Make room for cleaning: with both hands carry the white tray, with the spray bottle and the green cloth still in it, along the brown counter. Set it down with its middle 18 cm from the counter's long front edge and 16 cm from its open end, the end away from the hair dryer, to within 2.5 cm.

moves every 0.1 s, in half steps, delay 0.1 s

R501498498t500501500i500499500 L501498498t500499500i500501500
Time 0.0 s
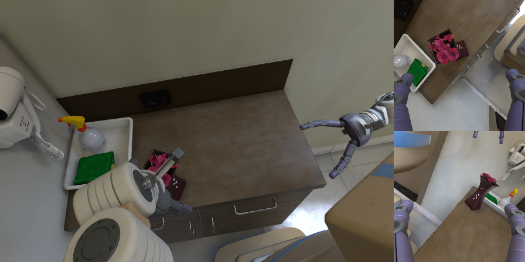C557 R567652331411515457455458578126t500426646i500574647e668654322 L468617297498592540574528439126t500575646i500426647e448563215

R496500501503500499500t500512500i500488500 L489500501500496500500t500488500i500512500
R488504504509502499500 L472506503503492499500i500512500
R475510510515504499500t500510499i500490499 L447514507503486497500t500489500i500511500
R463516515520508496500t500507499i500490499 L424522512506480496500t500493500i500511500
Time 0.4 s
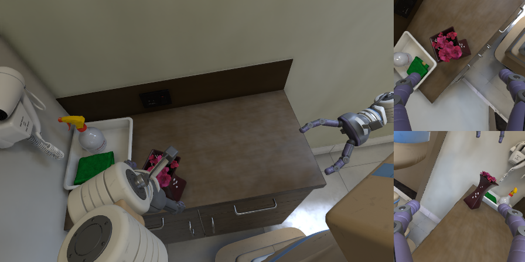C557 R566653332411517458455455577109t500437646i500562647e667653323 L464618297498591541576528442110t500563646i500437647e447563215

R453522520525508496500t500506500i500489500 L412528516508474494500t500494500i500511500
R445526523529510495500t500506500i500488500 L407534518509470493500t500495500i500511500
R442528526531510496500t500506500i500488500 L406538520511468491500t500494500i500509500
R441528528529510495500t500507500i500495500 L410544522513468492500t500493500i500504500
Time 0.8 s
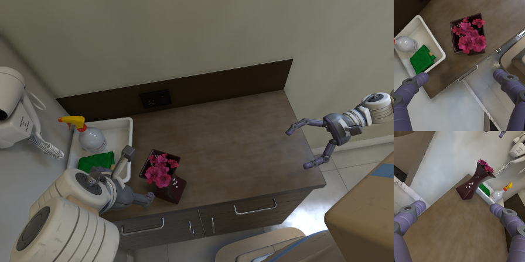C557 R555658337409526467458443570089t500445646i500550647e661654326 L446625301495589545587526458089t500556646i500450647e439570216

R441528528530510493500t500508500i500495500 L415548526516468491500t500492500i500504500e464552500
R441530528532510494500t500508500i500497500 L421552527518470489500t500501500i500504500e466556501
R439530530532510494500t500499500i500495500 L428556532519470488500t500494500i500518498
R439530530532510494500t500507500i500482498 L434560537520470486500t500498500i500501500
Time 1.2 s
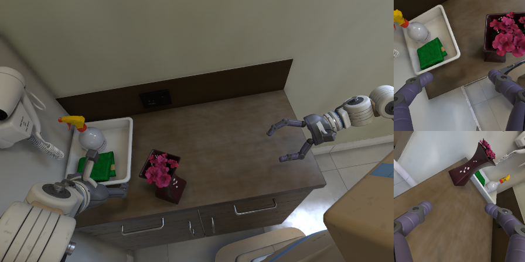C557 R542665344409535480460430559073t500454646i500544647e652656330 L428636307492584553596521481078t500550647i500455647e431582216

R441530528530510493500t500502500i500499500 L441566543520472484500t500496500i500496500
R441528528532510494500t500503500 L447570549520474484500
R444528527530508492500t500501500i500508501 L458572555516476484500
R447528526530508492500t500501500 L468572561513478486500
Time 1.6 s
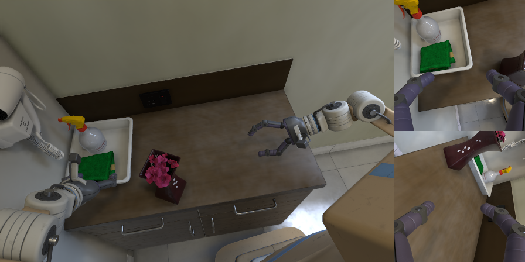C557 R528673351410544495459420543068t500456646i500541647e639657333 L415652319491578562600509503074t500546647i500455647e422601221

R450524523530508493500 L478570564511482487500
R455522520527508495500 L487564563506486487500e484626577
R462520519525506494500 L496556560501490490500e493590574
R468516514523506495500 L504546561498494495500e498538567
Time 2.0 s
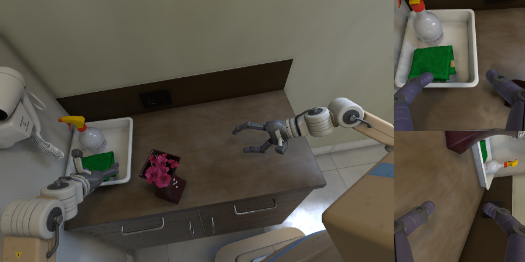C557 R519678356412547507457415530068t500457646i500542647e632658333 L411665330492576565599499513075t500546647i500455647e419618231

R473512512521506495500 L508538558497496497500e499504563
R475514512521506495500 L508534556494498498500e502494568
R468514514523504493500 L511542565488500498500e507484589
R462520517528506493500 L515548579483502500500e517478616
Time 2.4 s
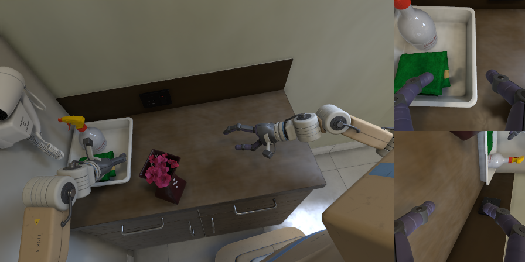C557 R512682359415549517454413518068t500457646i500542647e626659333 L412674343494578562599496515075t500546647i500455647e419622244

R464518517528506493500 L519546587478504503500e533468636
R470514513525506494500 L522540584475504506500e551460645
R475508510522504497500 L521528573477504507500e565462635
R481510506518504496500 L518520557480504508500e570470615
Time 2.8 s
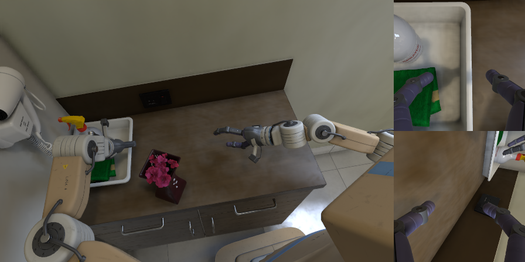C557 R505686363418549529450414504068t500457646i500542647e619659331 L415684360494587548599500512075t500546647i500455647e425616269

R486506504514504496500 L515516541485504507500e568484591
R490502503510504497500 L509506529489502507500e559492569
L507500515494502504500e537498545
R501498498502500501500 Le518502517
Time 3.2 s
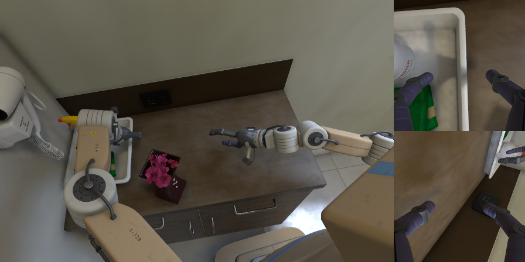C557 R502687364420548535448415497068t500457646i500542647e615660331 L417687369491591539599505510075t500546647i500455647e438611288

hold
hold
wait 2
L506496496
R505496498 L506494494
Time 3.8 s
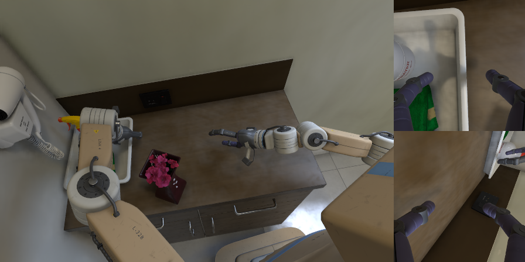C557 R502687364419548535448415497068t500457646i500542647e615660330 L417687369491592539599506509075t500546647i500455647e439611290

L506492494
hold
hold
hold
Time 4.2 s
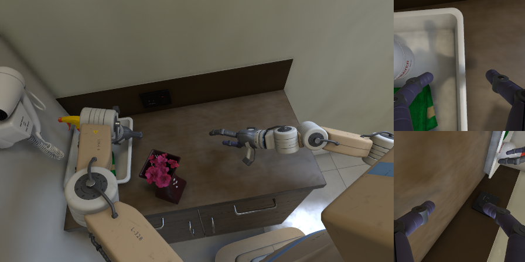C557 R502687364419548535448415497068t500457646i500542647e615660331 L418687368491592539599506509075t500546647i500455647e438610289

L504508499t500491500i500511500
L505520504t500489500i500512500
L504532508t500489499i500512500
R503496499 L502538507t500488499i500512500e523522525
L502538507t500488500i500512500e524520523
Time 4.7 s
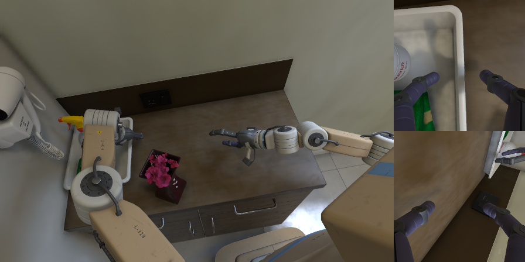C557 R502687364419548535448415497068t500457646i500542647e615660331 L418691370491592539599506509054t500536646i500465647e440613291

L501530504t500488500i500512500
L502526501t500498500i500502500
L502516501t500493498i500512497
L504508499t500495500i500505500
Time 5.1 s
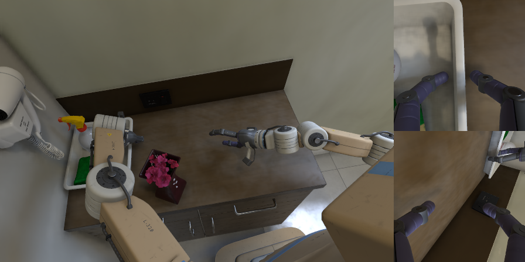C557 R502687364419548535448415497068t500457646i500542647e615660330 L417699371491592539599505509029t500523646i500477647e443616294

L503500497t500492498i500512497
Lt500499501i500500501
Lt500494498i500509497
Lt500502501i500497501
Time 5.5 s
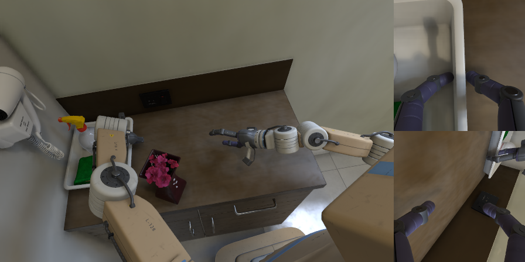C557 R502687364419548535448415497068t500457646i500542647e615660330 L417700372491592539599506509015t500517645i500485645e444618294

Lt500502501
Li500495502
Li500498501
hold
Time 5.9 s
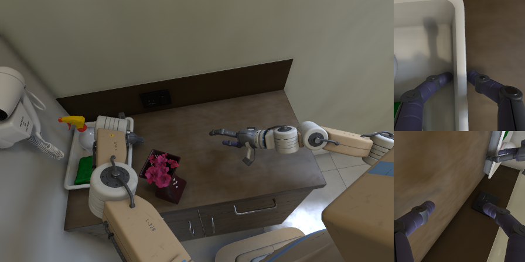C557 R502687364419548535448415497068t500457646i500542647e615660330 L417700372491592539599506509019t500518646i500483646e444618294

hold
hold
L521496495498502499500
L539496492498504499500
L558496499
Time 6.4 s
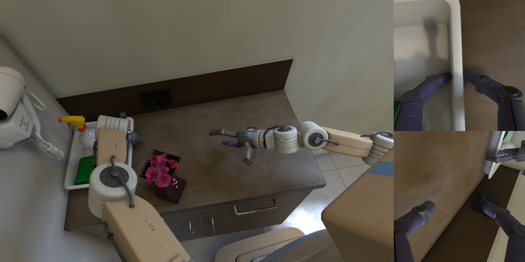C557 R502687364419548535448415497068t500457646i500542647e615660330 L419700372492592539600505508021t500518646i500481647e444617294

L569496509498498499500i500502499
L575496522498494499500i500503499
L569496526498490499500i500504499
L569496526500490500500
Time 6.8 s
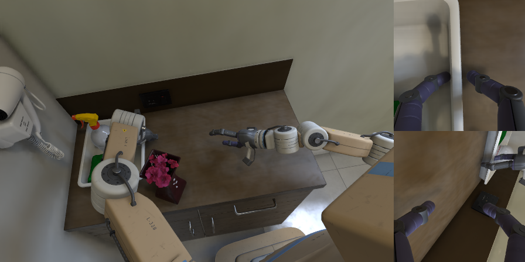C557 R502687364419548535448415497068t500457646i500542647e615660330 L432700375491592537599505510022t500518646i500480647e445616296

L571496522500492500500i500504499
L574496519500494500500i500504499
L573496517
L574496513
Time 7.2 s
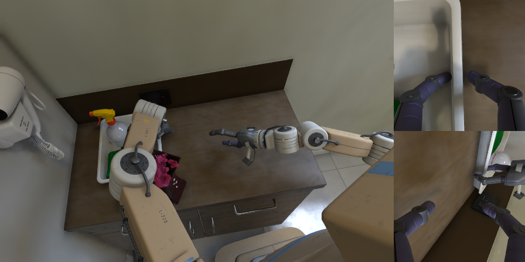C557 R502687364419548535448415497068t500457646i500542647e615660330 L446700380489592537599505516020t500518646i500482647e454616302

L575496511
L575496509500502500500i500503499
L574496507
L575496503500504500500
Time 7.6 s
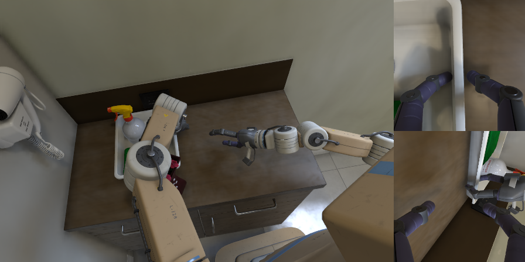C557 R502687364419548535448415497068t500457646i500542647e615660330 L461700383489592537599505515019t500518646i500482647e461616306

L575496503500504500500
L573496502500504500500
L566498500500504500500
L554498497500504500500
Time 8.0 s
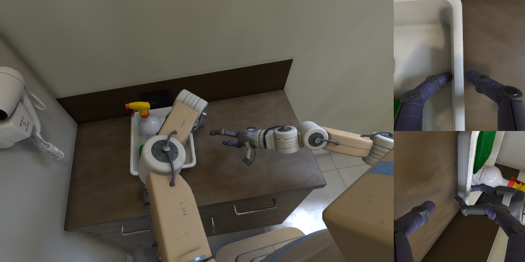C557 R502687364419548535448415497068t500457646i500542647e615660330 L476700384490592537599505513019t500518646i500483646e468616309

L543496498500504500500
L526496498
hold
hold
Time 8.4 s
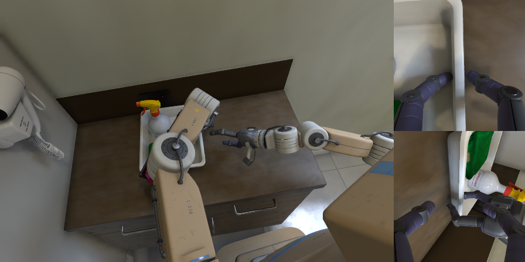C557 R502687364419548535448415497068t500457646i500542647e615660330 L483700385491592537599506511018t500518646i500483646e473616310

Li500501500
hold
hold
L499496496
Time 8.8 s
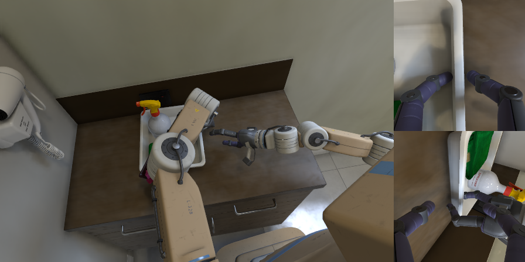C557 R502687364419548535448415497068t500457646i500542647e615660330 L483700385491592537599505511019t500518646i500483647e473616310

hold
Li500501500
hold
Li500500499
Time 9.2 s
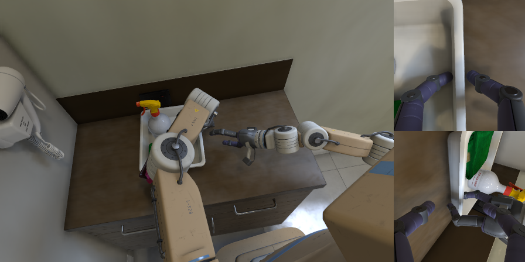C557 R502687364419548535448415497068t500457646i500542647e615660330 L483700384491592537599505511018t500518646i500483647e473616310

hold
Lt500511500i500488500
Lt500512500i500487501
hold
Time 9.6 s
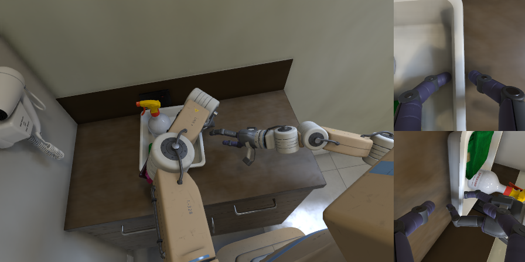C557 R502687364419548535448415497068t500457646i500542647e615660330 L483700384491592537599505511029t500524646i500478646e473616310

hold
Li500498500
hold
R501494496501502498500 L500488494
R499490496499504496500 L501470492
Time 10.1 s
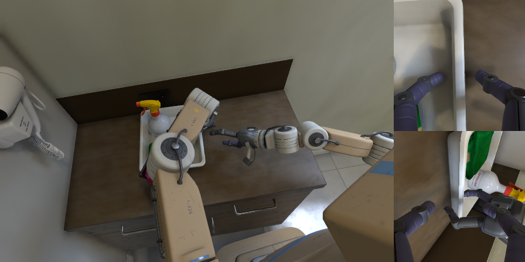C557 R502687364420548535448415497068t500457646i500542647e615660330 L483700384491592537599505511043t500530646i500470647e473616310

R496484494496506492500 L493446483497498497500
R494480492495510490500 L482426473492496493500
R493476491496514488500 L461424461489496490500
R491476489498518487500 L435438454485494488500
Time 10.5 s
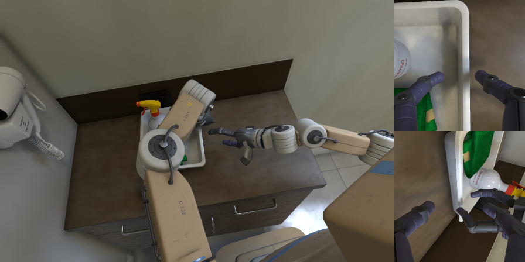C557 R501685363424553538443418502068t500457646i500542647e612658331 L481689381493594534599503512043t500530646i500470647e469610308

R484488490503518491500 L413456453484494490500
R480506495509516499500 L401468455488496492500
R482522502512508508500 L400478459494498494500
R489528509510498514500e511500506 L399484463499500496500
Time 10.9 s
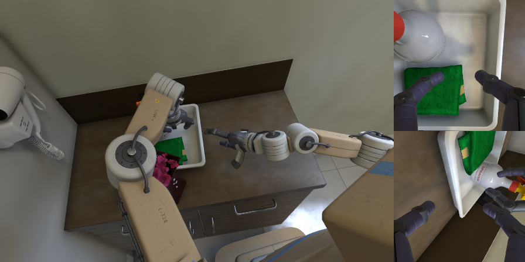C557 R498684363432555548440420506068t500457646i500542647e605657330 L463681372499597526599497515043t500530646i500470647e457603302

R493526514506490515500 L396492470503500497500
R495518515502484511500 L397504479510502497500
R494510511499484508500 L413514489511502498500
R497506508497486503500 L426522493511502498500
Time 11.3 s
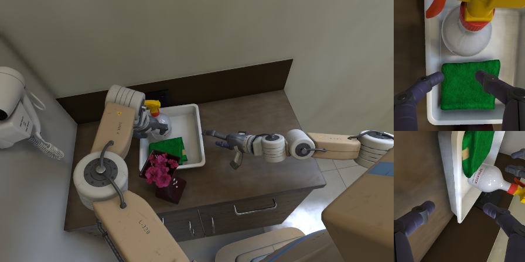C557 R495689366424547545447415499068t500457646i500542647e607657331 L441681367502595530599493514043t500530646i500470647e444603294

R500500506496490501500 L446522498509502499500
R502498505496494501500 L464520500507500498500
R502498501497496501500 L481512500504500499500
L494504498
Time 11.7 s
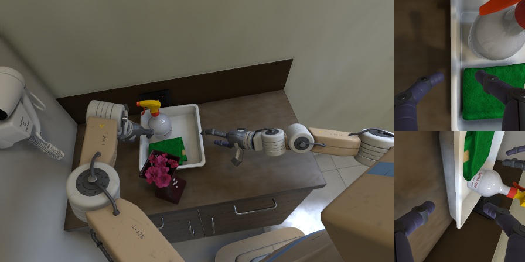C557 R494690367421547538448415498068t500457646i500542647e608656332 L430686367504594535599491513043t500530646i500470647e440608290

hold
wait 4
L505496498
hold
L505496498
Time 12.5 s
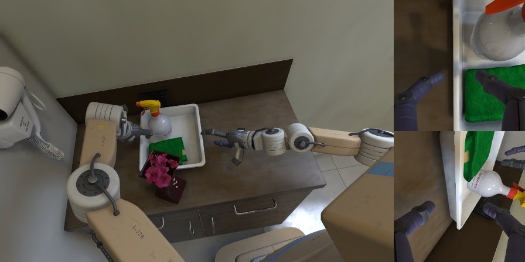C557 R494690367420547538448414498068t500457646i500542647e608656332 L430686368504594535599491513043t500530646i500470647e440608290

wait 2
R495502502t500512500i500488500 L504508499
R485508507 L504520501
R473514512t500512500i500488500 L503534503
R468516514t500504499i500494499 L503540503
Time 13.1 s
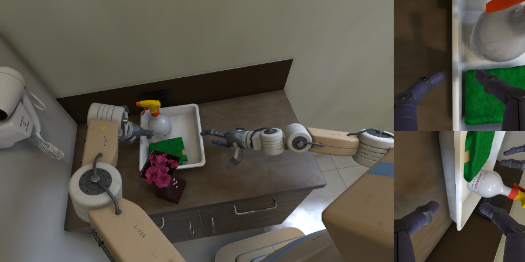C557 R493691368420547538448414498052t500466646i500534647e605655331 L430688368504594535599491513043t500530646i500470647e440610291

R468516514t500512497i500483495 L503538503
R472514514t500504499i500493498 L503534503
R480510510t500510498i500485496 L506526502
R485508506t500496502i500506503 L504518501
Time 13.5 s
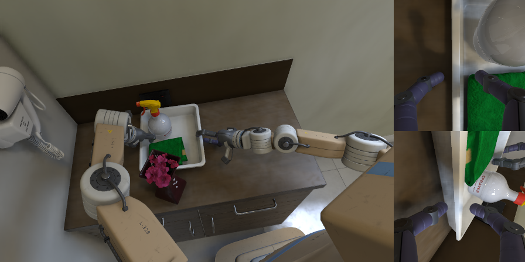C557 R486695371420547538448414498028t500476644i500521644e596653328 L430697370504594535599491513043t500530646i500470647e442615293

hold
hold
R504496499 L504496495
Ri500502500
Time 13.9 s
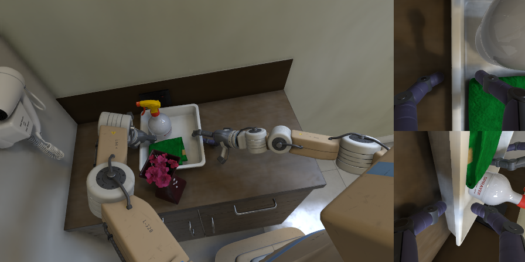C557 R483697372420547538448414498035t500473646i500525647e592652326 L430700370504594535599491513043t500530646i500470647e443617294

hold
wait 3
R506494496
hold
R503496497
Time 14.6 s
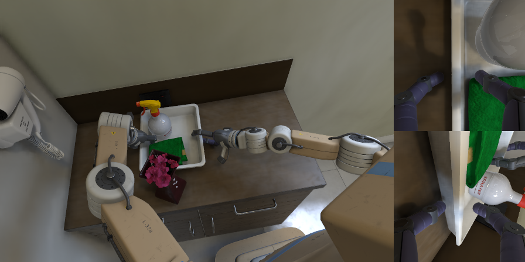C557 R483697372420547538448414498038t500473646i500527647e592652326 L430700370504594535599491513043t500530646i500470647e443617294

hold
hold
Rt500505500i500495500 Lt500495500i500505500
hold
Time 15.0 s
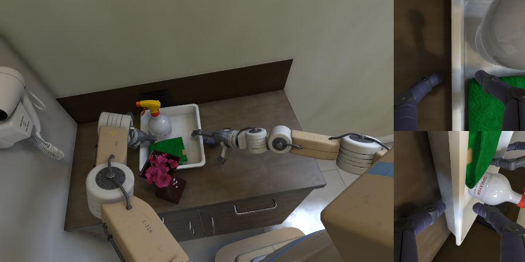C557 R483697372420547538448414498038t500473646i500527647e592652326 L430700370504594535599491513043t500530646i500470647e443617294

Rt500506500i500495500 Lt500495500i500505500
Rt500506500i500494500 Lt500495500i500505500
Rt500505500i500495500 Lt500495500i500505500
Rt500505500i500494500 Lt500495500i500505500
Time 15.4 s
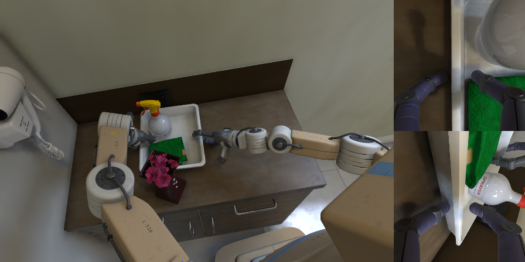C557 R483697372420547538448414498025t500480646i500521647e592652326 L430700370504594535599491513032t500524646i500476647e443617294

Rt500501500i500494500 Lt500495500i500505500
Ri500494500 Lt500495500i500505500
Ri500494500 Lt500495500i500506500
Ri500494500 Lt500495500i500506500
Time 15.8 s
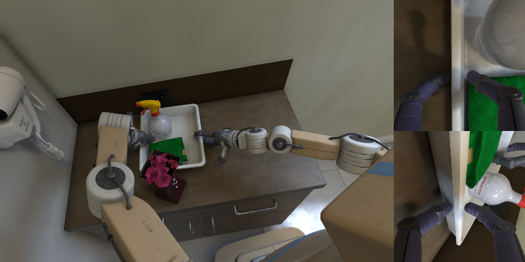C557 R483697372420547538448414498016t500482647i500514647e592652326 L430700370504594535599491513019t500518646i500482647e443617294

Ri500494500 Lt500495500i500506500
Ri500494500 Lt500495500i500506500
Rt500502499i500498499 Lt500500499i500506500
Rt500509497i500490495 Lt500501500i500506500
